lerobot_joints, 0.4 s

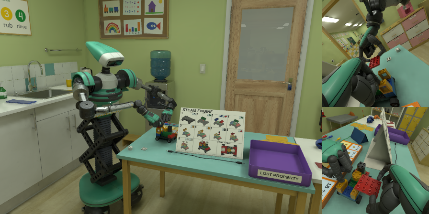R joints 72 28 -78 102 43 -56 70, 513 83 117, -9 38 -92, 97 25 1, 27, tips 17 19 107, 17 76 108, 6 45 63, -11 43 56, -22 41 51. L joints 34 64 -39 102 120 -46 -62, 483 179 104, 9 -41 -91, -40 82 -41, 0, tips 21 -44 80, 18 -46 124, 6 -44 75, -10 -40 66, -22 -38 60. Torso joints 222. Base. Camera 1620 -1143 655, -64 73 -23, 75 66 1
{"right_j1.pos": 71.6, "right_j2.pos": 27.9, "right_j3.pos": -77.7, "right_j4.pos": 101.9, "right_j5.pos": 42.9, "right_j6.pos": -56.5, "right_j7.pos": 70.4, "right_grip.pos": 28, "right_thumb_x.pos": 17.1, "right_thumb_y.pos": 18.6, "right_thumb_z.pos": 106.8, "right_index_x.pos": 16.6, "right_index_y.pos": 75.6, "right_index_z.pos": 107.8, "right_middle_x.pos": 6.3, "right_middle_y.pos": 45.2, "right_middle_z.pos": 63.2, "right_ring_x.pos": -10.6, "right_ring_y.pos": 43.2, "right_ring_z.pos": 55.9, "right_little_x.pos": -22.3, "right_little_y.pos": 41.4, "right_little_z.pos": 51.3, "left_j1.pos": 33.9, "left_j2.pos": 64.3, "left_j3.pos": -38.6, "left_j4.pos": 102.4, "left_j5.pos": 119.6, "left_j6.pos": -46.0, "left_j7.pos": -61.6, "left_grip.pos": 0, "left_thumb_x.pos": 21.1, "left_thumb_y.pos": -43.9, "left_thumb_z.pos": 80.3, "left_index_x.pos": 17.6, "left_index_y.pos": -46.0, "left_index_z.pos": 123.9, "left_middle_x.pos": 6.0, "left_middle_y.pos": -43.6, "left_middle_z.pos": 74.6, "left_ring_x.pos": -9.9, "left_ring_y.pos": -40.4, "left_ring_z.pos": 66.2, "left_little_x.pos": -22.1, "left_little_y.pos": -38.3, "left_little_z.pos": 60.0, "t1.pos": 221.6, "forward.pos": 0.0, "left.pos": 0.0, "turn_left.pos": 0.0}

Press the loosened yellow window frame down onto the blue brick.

{"right_j1.pos": 71.6, "right_j2.pos": 27.8, "right_j3.pos": -77.7, "right_j4.pos": 101.7, "right_j5.pos": 43.0, "right_j6.pos": -56.4, "right_j7.pos": 70.3, "right_grip.pos": 12, "right_thumb_x.pos": 16.7, "right_thumb_y.pos": 24.8, "right_thumb_z.pos": 105.7, "right_index_x.pos": 17.5, "right_index_y.pos": 68.4, "right_index_z.pos": 105.1, "right_middle_x.pos": 6.3, "right_middle_y.pos": 45.2, "right_middle_z.pos": 63.1, "right_ring_x.pos": -10.8, "right_ring_y.pos": 43.5, "right_ring_z.pos": 55.5, "right_little_x.pos": -21.7, "right_little_y.pos": 41.3, "right_little_z.pos": 52.2, "left_j1.pos": 33.5, "left_j2.pos": 63.5, "left_j3.pos": -38.7, "left_j4.pos": 101.4, "left_j5.pos": 119.4, "left_j6.pos": -46.0, "left_j7.pos": -62.4, "left_grip.pos": 0, "left_thumb_x.pos": 21.1, "left_thumb_y.pos": -44.3, "left_thumb_z.pos": 80.3, "left_index_x.pos": 17.1, "left_index_y.pos": -48.2, "left_index_z.pos": 124.3, "left_middle_x.pos": 5.8, "left_middle_y.pos": -43.1, "left_middle_z.pos": 74.5, "left_ring_x.pos": -9.9, "left_ring_y.pos": -40.3, "left_ring_z.pos": 66.5, "left_little_x.pos": -22.1, "left_little_y.pos": -38.3, "left_little_z.pos": 59.9, "t1.pos": 221.5, "forward.pos": 0.0, "left.pos": 0.0, "turn_left.pos": 0.0}
